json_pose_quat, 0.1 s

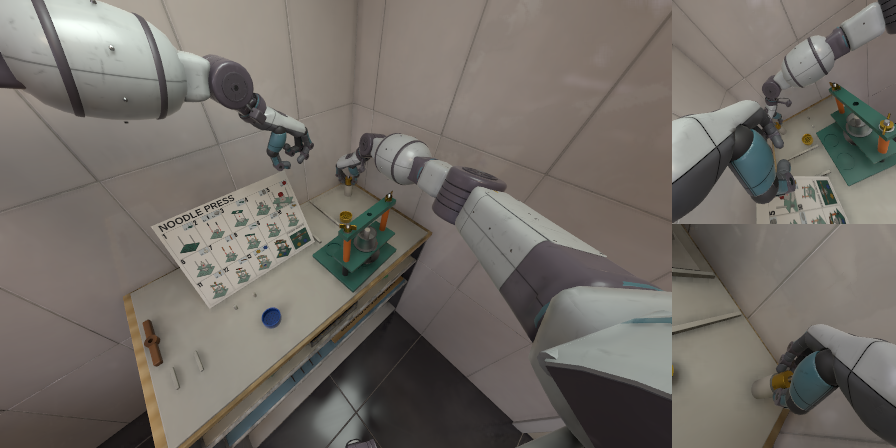R 970 -310 920, 18 -19 -97, 72 70 0, 26, tips 22 35 153, 34 81 154, 9 81 154. L 704 -50 1194, 0 1 -100, -52 86 1, 11, tips 24 -36 133, 26 -81 135, 9 -55 93. Base. Head -15 46. Camera 122 -21 1539, 67 -18 -72, -26 -97 0
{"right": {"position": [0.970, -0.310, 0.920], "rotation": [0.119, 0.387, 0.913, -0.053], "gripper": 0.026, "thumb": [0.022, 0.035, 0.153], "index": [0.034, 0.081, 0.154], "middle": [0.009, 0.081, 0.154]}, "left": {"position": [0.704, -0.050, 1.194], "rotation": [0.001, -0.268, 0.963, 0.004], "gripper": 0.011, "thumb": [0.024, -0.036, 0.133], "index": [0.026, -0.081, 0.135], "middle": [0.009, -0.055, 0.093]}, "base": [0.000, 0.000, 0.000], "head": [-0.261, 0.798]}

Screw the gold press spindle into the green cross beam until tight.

{"right": {"position": [0.970, -0.310, 0.949], "rotation": [0.120, 0.387, 0.913, -0.053], "gripper": 0.011, "thumb": [0.023, 0.053, 0.148], "index": [0.033, 0.072, 0.153], "middle": [0.009, 0.072, 0.152]}, "left": {"position": [0.703, -0.050, 1.195], "thumb": [0.024, -0.036, 0.134], "middle": [0.009, -0.054, 0.092]}}
